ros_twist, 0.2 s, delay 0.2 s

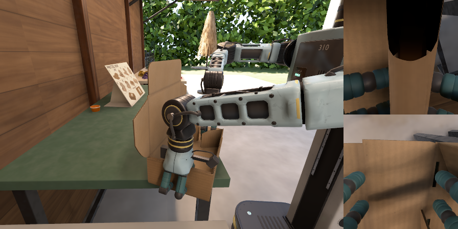R 440 -11 809, 0 7 -100, 27 96 7, 74, tips 18 -46 131, 19 45 131, -19 46 131, -19 -46 131. L 560 268 782, 1 0 -100, 31 95 0, 3, tips 19 11 107, 19 -8 106, -19 -8 106, -19 11 107. Base. Camera 562 607 1122, 5 -94 -35, -100 -6 1

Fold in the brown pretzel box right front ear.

right_twist: {linear: {x: -0.027, y: 0.060, z: -0.003}, angular: {x: 0.00, y: 0.00, z: 0.00}}
right_gripper: {position: 0.076}
right_thumb: {thumb_x: 0.000, thumb_y: 0.000, thumb_z: 0.000}
right_index: {index_x: 0.000, index_y: 0.000, index_z: 0.000}
right_middle: {middle_x: 0.000, middle_y: 0.000, middle_z: 0.000}
right_ring: {ring_x: 0.000, ring_y: 0.000, ring_z: 0.000}
left_twist: {linear: {x: 0.000, y: 0.002, z: 0.000}, angular: {x: 0.00, y: 0.00, z: 0.00}}
left_gripper: {position: 0.000}
left_thumb: {thumb_x: 0.000, thumb_y: 0.000, thumb_z: 0.000}
left_index: {index_x: 0.000, index_y: 0.000, index_z: 0.000}
left_middle: {middle_x: 0.000, middle_y: 0.000, middle_z: 0.000}
left_ring: {ring_x: 0.000, ring_y: 0.000, ring_z: 0.000}
cmd_vel: {linear: {x: 0.000, y: 0.000}, angular: {z: 0.00}}
